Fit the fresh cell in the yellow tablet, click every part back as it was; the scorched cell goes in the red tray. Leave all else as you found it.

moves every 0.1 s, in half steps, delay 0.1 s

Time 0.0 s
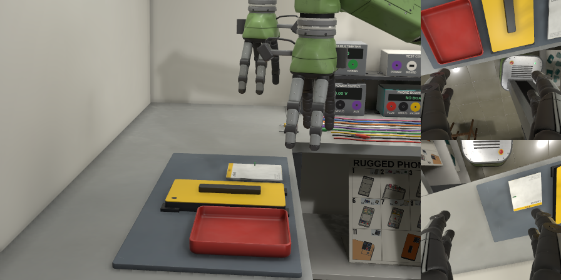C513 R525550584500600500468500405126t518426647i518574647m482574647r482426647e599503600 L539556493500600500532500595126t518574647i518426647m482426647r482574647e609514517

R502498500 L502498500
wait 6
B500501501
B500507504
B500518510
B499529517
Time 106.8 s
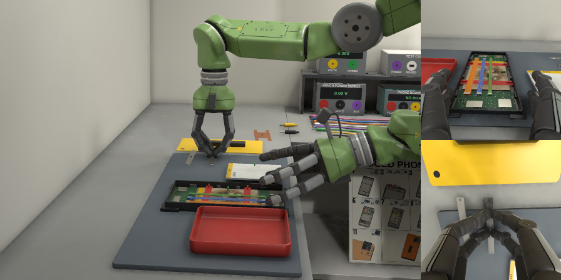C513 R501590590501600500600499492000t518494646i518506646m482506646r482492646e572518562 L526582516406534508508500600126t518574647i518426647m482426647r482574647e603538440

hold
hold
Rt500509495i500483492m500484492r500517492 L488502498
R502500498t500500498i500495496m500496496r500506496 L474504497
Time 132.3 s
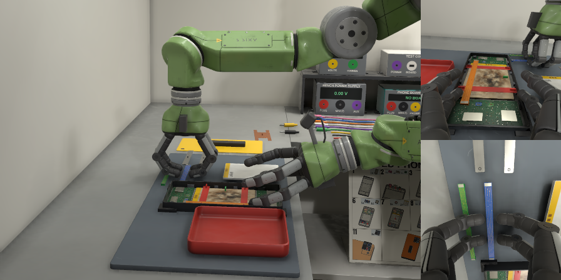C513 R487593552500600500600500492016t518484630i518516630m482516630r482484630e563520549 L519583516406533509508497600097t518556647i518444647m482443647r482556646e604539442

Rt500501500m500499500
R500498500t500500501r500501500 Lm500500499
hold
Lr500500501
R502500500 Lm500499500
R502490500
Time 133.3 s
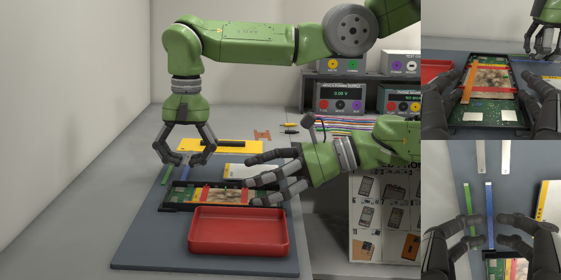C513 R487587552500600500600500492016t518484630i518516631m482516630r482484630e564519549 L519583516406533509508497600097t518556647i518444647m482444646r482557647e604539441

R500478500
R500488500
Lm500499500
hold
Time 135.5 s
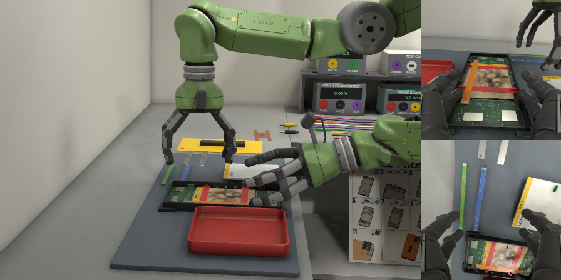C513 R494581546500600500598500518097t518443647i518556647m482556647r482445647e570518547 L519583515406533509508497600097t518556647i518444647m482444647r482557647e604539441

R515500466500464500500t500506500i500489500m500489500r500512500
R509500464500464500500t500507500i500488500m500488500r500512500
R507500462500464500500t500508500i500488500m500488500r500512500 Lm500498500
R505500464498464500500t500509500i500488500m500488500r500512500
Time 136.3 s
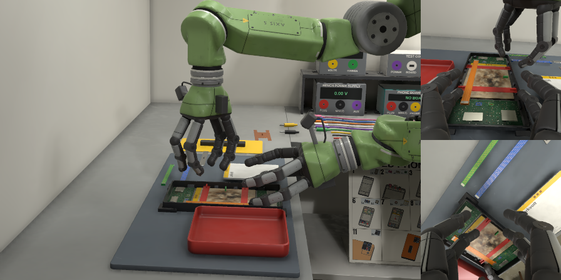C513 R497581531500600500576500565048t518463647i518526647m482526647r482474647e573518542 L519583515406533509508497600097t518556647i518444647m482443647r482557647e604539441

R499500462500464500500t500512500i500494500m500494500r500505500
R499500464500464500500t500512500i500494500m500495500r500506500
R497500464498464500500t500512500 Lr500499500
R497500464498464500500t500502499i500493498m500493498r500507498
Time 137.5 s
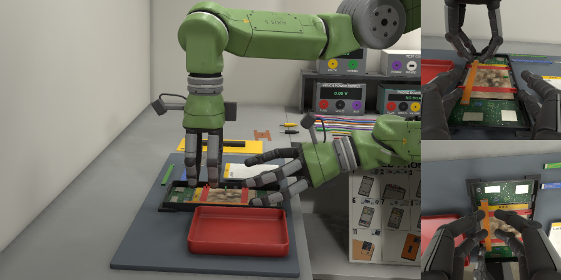C513 R497581508500600500510500600013t518485647i518514647m482514647r482487646e569514533 L519583515406533509508497600097t518556647i518444647m482443647r482557646e604539441

R538504489i500501500m500501500 Lr500499501
R532510495
R520516496
R510514498
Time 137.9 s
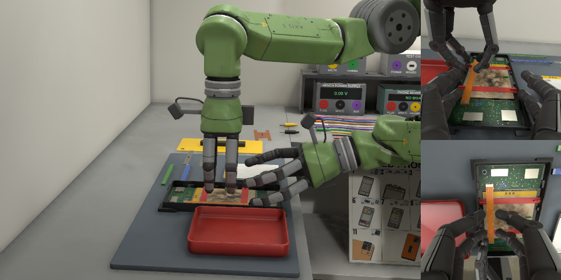C513 R504582505500600501508499600014t518485647i518515647m482515647r482485647e575516533 L519583515406533509508497600097t518556647i518444647m482443647r482556647e604539441

Lm500499499
hold
hold
R500508502
R500518502
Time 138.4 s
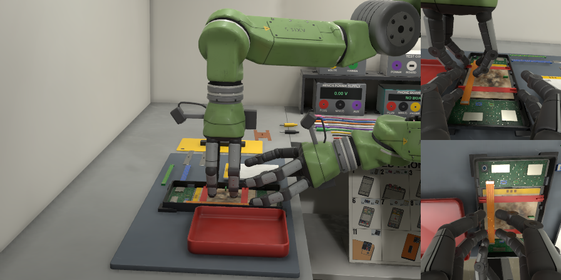C513 R505583505500600500508500600014t518485647i518515647m482515647r482485647e576517534 L519583515406533509508497600097t518556647i518444647m482444646r482557647e604539441

R500522502 Lm500498500
R500520500
hold
R500504500
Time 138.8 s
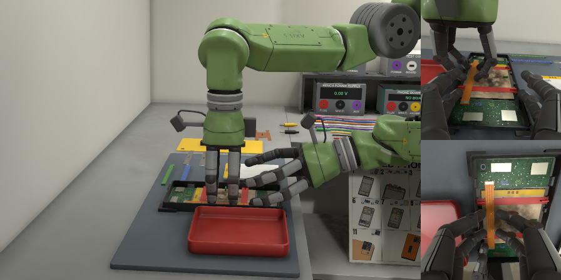C513 R505587505500600500508500600014t518485647i518515647m482515647r482486646e576518534 L519583515406533509508497600097t518556647i518444647m482444646r482556647e604539441

hold
Rr500497501
Rt500503500i500497500m500497500r500501501 Lm500499500
Rt500505500i500495500m500495500r500504501
R500504500t500505500i500495500m500495500
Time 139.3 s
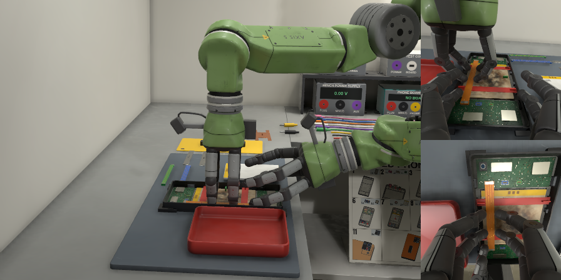C513 R505588505500600500508500600011t518487647i518514647m482514647r482488646e576518534 L519583515406533509508497600097t518556647i518444647m482443646r482556647e604539441

Rt500505500i500495500m500494500r500505500
Rt500505500i500495500m500494500r500506500
Rt500505500i500494500m500494500
Rt500503499i500495498m500495498r500506498 Lr500500499
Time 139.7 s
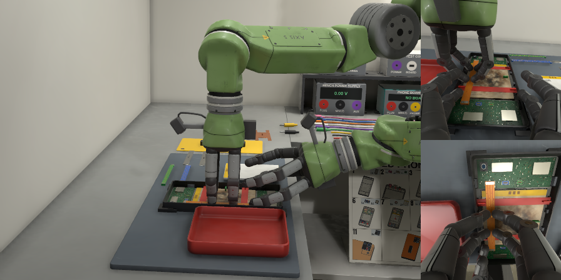C513 R505588505500600500508500600000t518493647i518509647m482509647r482492648e576518533 L519583515406533509508497600097t518556647i518444647m482443646r482556647e604539441

R502502502t500506497i500490495m500490495r500511495
R502498502t500509495i500485492m500485492r500515492
R500494502i500485493 Lr500500501
R500490502 Lm500499500
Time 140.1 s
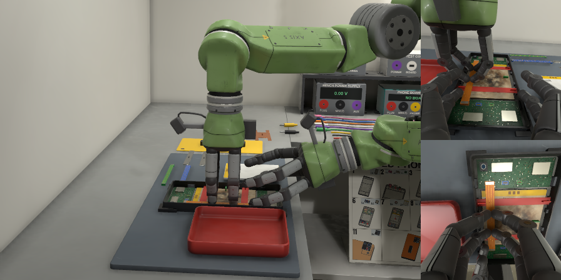C513 R505588505500600500508500600000t518494647i518508647m482508647r482493647e576518534 L519583515406533509508497600097t518556647i518444647m482443647r482557646e604539442

R500486502
R502488502r500515493
R502490500
R500490500
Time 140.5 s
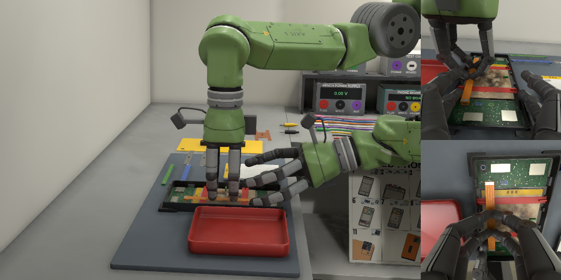C513 R505586505500600500508500600000t518495646i518507647m482507647r482493647e576518534 L519583515406533509508497600097t518556647i518444647m482443647r482557646e604539441

R500490500
R500492500
Lr500499501
Lm500499500
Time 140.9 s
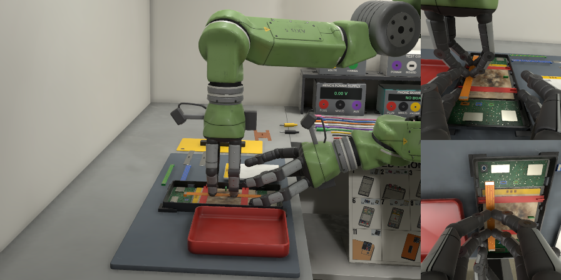C513 R505584505500600500508500600000t518495646i518507647m482507647r482493647e576517534 L519583515406533509508497600097t518556647i518444647m482443647r482557647e604539441

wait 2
R478492506
R458486513500504500500
R453484531500518500500
R465490547500534500500
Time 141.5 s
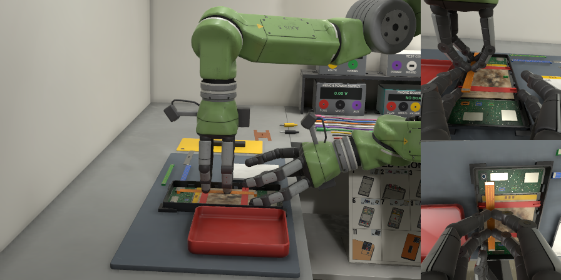C513 R501582506500600500509500600000t518495646i518507647m482507647r482493647e572516533 L519583515406533509508497600097t518556647i518444647m482443647r482557647e604539441

R481492558500548502500
R497496560500558502500
R507500560500562500500
R507500558500562500500
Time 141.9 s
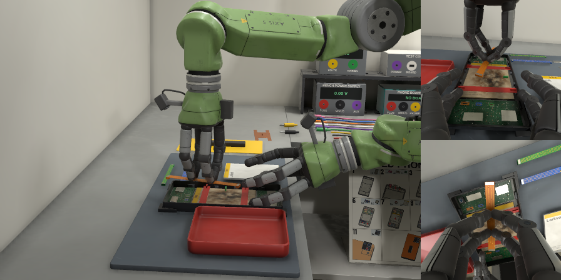C513 R496581519500600500545500589000t518495646i518507647m482507647r482493647e571516538 L519583515406533509508497600097t518556647i518444647m482443647r482557647e604539441

R505500558500562500500
R505500558500562500500
R505502558500562500500e508502518 Le498502504
R503502558500562500500
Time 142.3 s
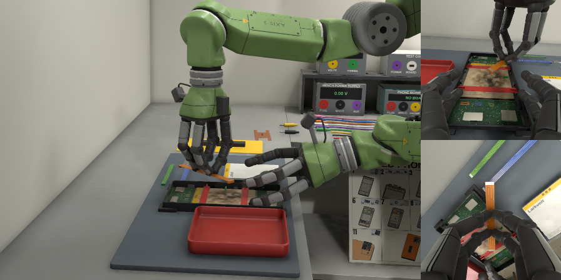C513 R497581529500600499576501565000t518495646i518507647m482507647r482493647e573518541 L519583515406533509508497600097t518556647i518444647m482443647r482557647e604539441

R501502558502564498500
R499502558502562498500
R495502554500558500500
R493508550500554500500
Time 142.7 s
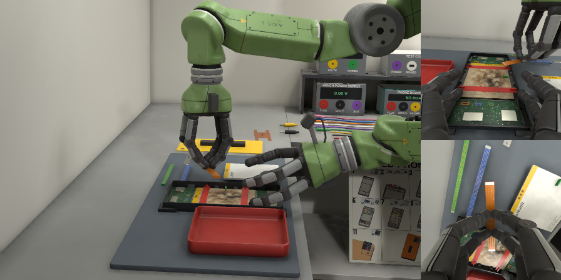C513 R497581541500600500597500524000t518495646i518507647m482507647r482493647e573519545 L519583515406533509508497600097t518556647i518444647m482443647r482557647e604539441

R493516544502542500500 Lr500499500
R495524536502526500500
R498530520500512500500
R500530506
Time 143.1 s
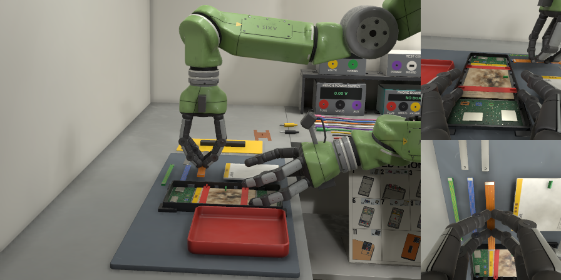C513 R495584551500600500600500494000t518495646i518507647m482507647r482493647e572520548 L519583515406533509508497600097t518556647i518444647m482443647r482556646e604539441

R500522500
R500514500
R500508500
hold
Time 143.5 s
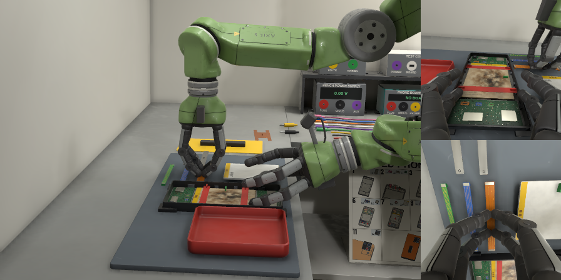C513 R495589552500600500600500492000t518495646i518507647m482507647r482493647e572521548 L519583515406533509508497600097t518556647i518444647m482443647r482556646e604539441

R502506500
Lm500500499
hold
R502506500500500500500
Lm500499500
Rt500504497i500492495m500491495r500509495 Lr500500501
Rt500495499i500502498m500502498r500498498
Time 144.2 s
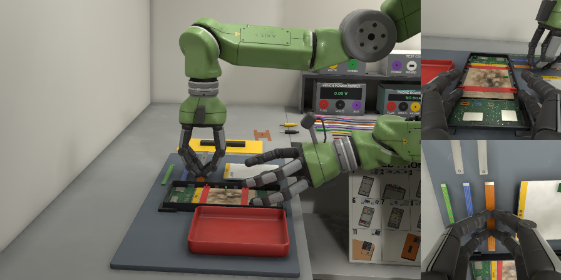C513 R495589552500600500600500492000t518494646i518507647m482507647r482493647e572521548 L519583515406533509508497600097t518556647i518444647m482444646r482557646e604539441

R500508500t500488500i500510500m500510500r500490500
Ri500511501m500511501r500489501 Lr500499501
Rt500490502i500513502m500513502r500487502
R504502500t500497501i500511502m500511502r500494501
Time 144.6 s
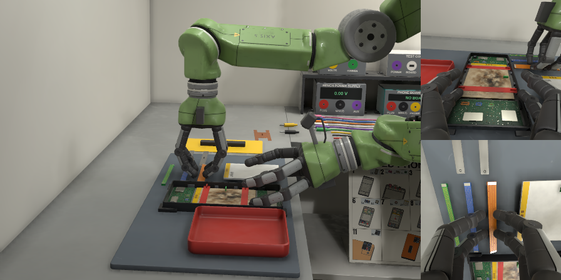C513 R495590552500600500600500492015t518483646i518514646m482514646r482485646e572521548 L519583515406533509508497600097t518556647i518444647m482444646r482557647e604539441

R502496500i500505501m500505501
R502492500 Lm500498501
R500488500i500498500m500498500r500501500
R500488500
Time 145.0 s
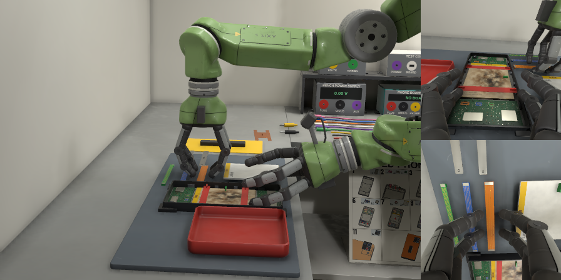C513 R495589552500600500600500492023t518482647i518521647m482521647r482481647e572521548 L519583515406533509508497600097t518556647i518444647m482443647r482557647e604539441

Ri500497500m500497500 Lm500499500r500499500
hold
R500500500
Lm500500499
R500498500
R500492500
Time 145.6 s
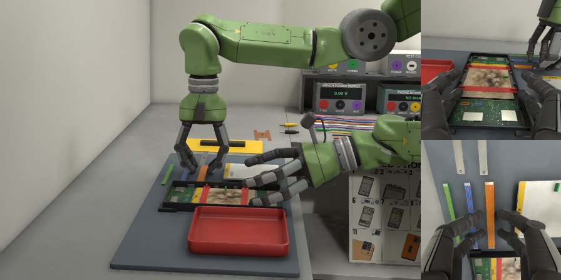C513 R495587552500600500600500492020t518482647i518518647m482518647r482482647e572521548 L519583515406533509508497600097t518556647i518444647m482443647r482556647e604539441

R500484500
R500480500
R500482500
R500486500
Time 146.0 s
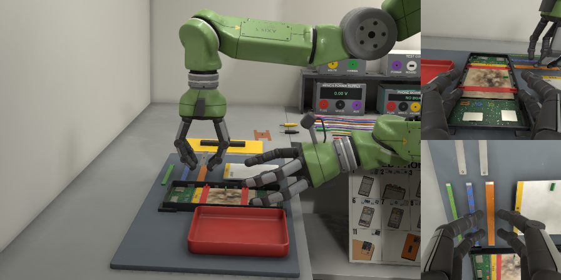C513 R495585552500600500600500492020t518482647i518518647m482518647r482482647e572520548 L519583515406533509508497600097t518556647i518444647m482444647r482557646e604539441

R500490500
hold
Lm500499500
hold
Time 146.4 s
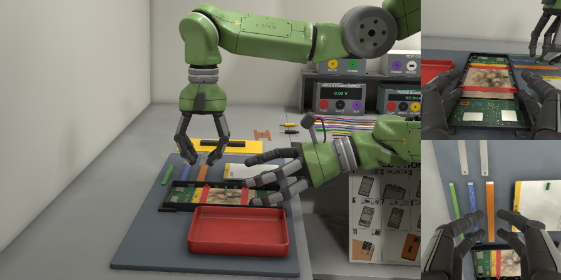C513 R495583552500600500600500492020t518482647i518518647m482518647r482482647e572520548 L519583515406533509508497600097t518556647i518444647m482444647r482557646e604539441

hold
Rt500498501i500503501m500503501r500497501
Rt500484504i500516504m500516504r500484504 Lm500499500
Rt500464504i500536504m500536504r500464504
Rt500455499i500547499m500547499r500453499
Rt500463495i500540495m500540495r500460495
Ri500523495m500523495r500477495
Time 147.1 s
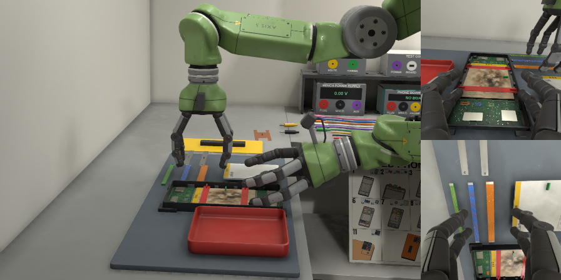C513 R495583552500600500600500492088t518447651i518551652m482551652r482449651e572520548 L519583515406533509508497600097t518556647i518444647m482444647r482557646e604539441

hold
hold
Rt500499500
R502500498t500504500i500498500m500498500r500502500 Lm500498499
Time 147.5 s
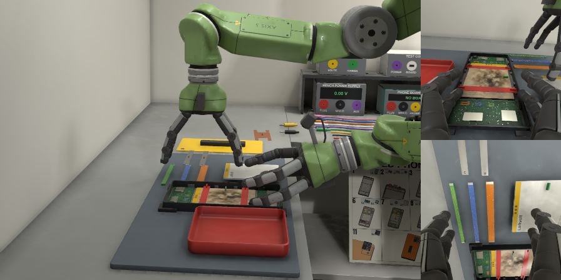C513 R495583552500600500600500492126t518427647i518573647m482573647r482427647e572520548 L519583515406533509508497600097t518556647i518444647m482444647r482557646e604539441

R510494490t500514500i500493500m500493500r500508500
R518488480t500512500i500489500m500489500r500512500
R525488473t500509500i500489500m500490500r500511500
R525494467t500505499i500490499m500490499r500511499
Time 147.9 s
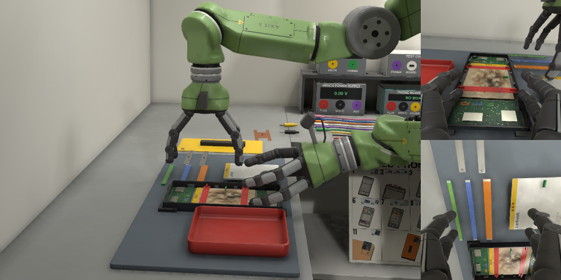C513 R498581549500600500600500492109t518439647i518564647m482564647r482437647e575520547 L519583516406533509508497600097t518556647i518444647m482443646r482556646e604539441

R521498462t500504500i500490500m500490500r500511500 Lm500499500
R515500458t500504500i500489500m500490500r500512500
R509500456t500506500i500488500m500489500r500512498 Lr500500501
R505500458t500507500i500489497m500489498r500512494
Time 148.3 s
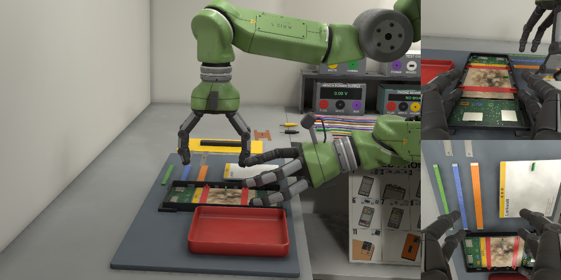C513 R501581542500600500600500492093t518444647i518553647m482553647r482449647e578521545 L519583515406533509508497600097t518556647i518444647m482444646r482556646e604539441

R503500458t500508500i500489491m500489493r500513488
R501500456t500508499i500487485m500488487r500512487
R499502454t500508495i500489487m500490486r500511490 Lt500507500
R497502454t500509491i500490492m500491491r500510495 Lt501506500m500497501
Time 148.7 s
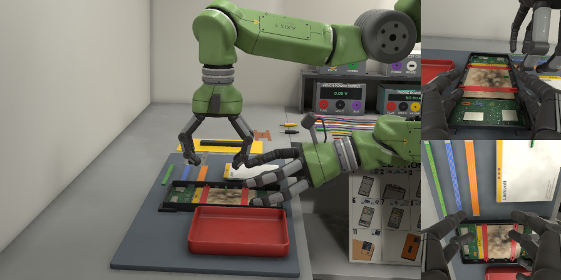C513 R502580533500600500600500492066t518454646i518536638m482535639r482467635e578521543 L519583515406533509508497600093t518552647i518444647m482445647r482557647e604539441

R495500456t500509488i500490497m500490496r500509498 Lt500502500
R497500458t500512489i500489500m500490499r500512500 Lt500499500m500498500r500499500
R499502458t500510493i500489500m500489500r500505500
R503504458t500508497i500495500m500495500r500505500 Lr500499500
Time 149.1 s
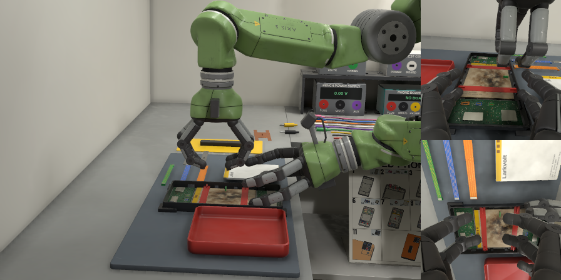C513 R502581524500600500600500492040t518467634i518523630m482524631r482479631e577521540 L519583515406533509508497600098t518557647i518444647m482443647r482557647e604539441

R513506464t500507499i500496500m500495500r500503500
R525510473t500509500
R534514481t500501499i500498499m500498499r500502499
R538516489t500502499i500494498m500494498r500506498 Lm500499499
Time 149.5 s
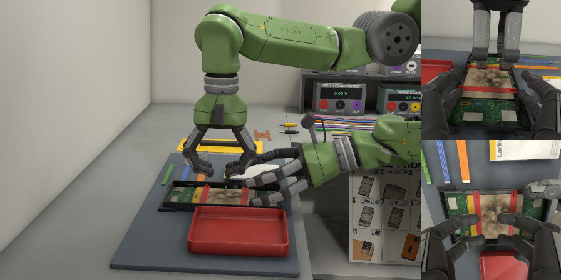C513 R504582516500600500600500492022t518478631i518517631m482517631r482484631e578522538 L519583515406533509508497600097t518556647i518444647m482443647r482557646e604539441

R540518493t500504500i500499500m500499500r500501500
R538520495t500503501
R528522497t500503500i500499500m500499500r500501500
R516522498t500502500i500501500m500501500r500498500
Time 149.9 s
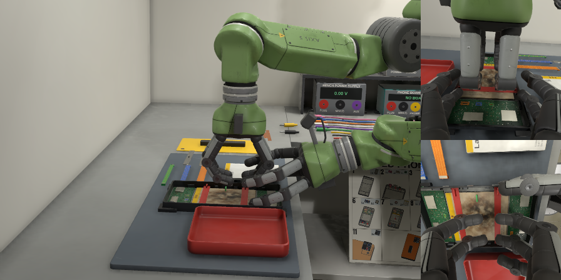C513 R512586514500600500600500492016t518482630i518514630m482514630r482486630e585525539 L519583515406533509508497600097t518556647i518444647m482444646r482557646e604539441

R508516500
R502506500i500502501r500498501 Lr500499501
Rt500501500
Lm500498500
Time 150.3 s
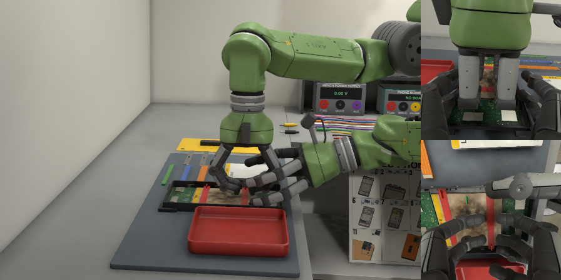C513 R515589514500600500600500492015t518484630i518515631m482515630r482484631e587526539 L519583515406533509508497600097t518556647i518444647m482444646r482557647e604539441

hold
R500506500
R498514500
R500518500
R500518500
